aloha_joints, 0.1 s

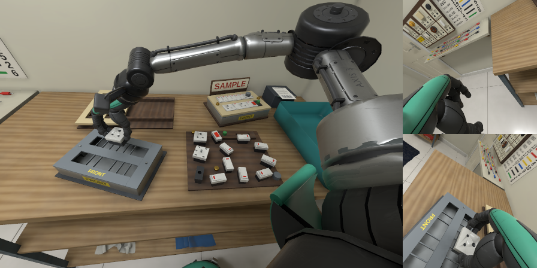R joints 123 44 -116 110 88 -42 28, 516 -62 113, -1 0 -100, 75 66 -1, 42, tips 15 18 124, 24 75 125, 6 75 125, -10 43 56, -22 42 51. L joints 81 107 -62 106 98 -63 0, 422 520 195, 0 0 -100, -100 0 0, 33, tips 15 -13 124, 15 -80 126, 6 -43 74, -10 -40 66, -21 -39 60. Torso joints 229. Base. Head -35 37. Camera 133 -50 435, 56 -46 -68, -57 -82 8
[1.420, 1.875, -1.080, 1.844, 1.713, -1.099, 0.002, 0.35, 0.015, -0.013, 0.124, 0.015, -0.080, 0.126, 0.006, -0.043, 0.074, -0.010, -0.040, 0.066, -0.021, -0.039, 0.060, 2.141, 0.767, -2.030, 1.913, 1.533, -0.738, 0.480, 0.43, 0.015, 0.018, 0.124, 0.024, 0.075, 0.125, 0.006, 0.075, 0.125, -0.010, 0.043, 0.056, -0.022, 0.042, 0.051, 0.229, 0.000, 0.000, 0.000, -0.617, 0.641]

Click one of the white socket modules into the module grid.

[1.419, 1.875, -1.082, 1.844, 1.713, -1.097, 0.002, 0.35, 0.015, -0.013, 0.124, 0.015, -0.081, 0.125, 0.006, -0.044, 0.075, -0.010, -0.040, 0.067, -0.021, -0.039, 0.060, 2.101, 0.602, -1.986, 1.806, 1.513, -0.738, 0.556, 0.28, 0.016, 0.030, 0.123, 0.023, 0.069, 0.125, 0.006, 0.068, 0.124, -0.010, 0.044, 0.055, -0.021, 0.041, 0.051, 0.230, 0.000, 0.000, 0.000, -0.617, 0.641]
